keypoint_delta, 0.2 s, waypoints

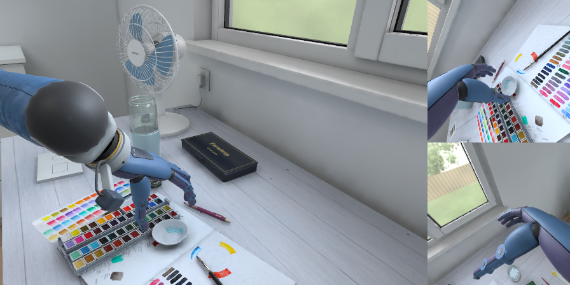R 86 -47 135, 29 45 85, 95 0 -32, 116, tips 15 -27 139, 23 111 142, 6 111 142, -11 111 137. L -109 345 394, -12 99 8, -74 -4 -67, 84, tips 17 -38 146, 25 -134 133, 5 -139 139, -15 -148 125. Camera 421, 1 44 90, 100 -2 0

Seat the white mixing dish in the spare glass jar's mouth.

R500500500500500500500500500 L499501500504501504498500498t500499500i500501500m500500500r500500500
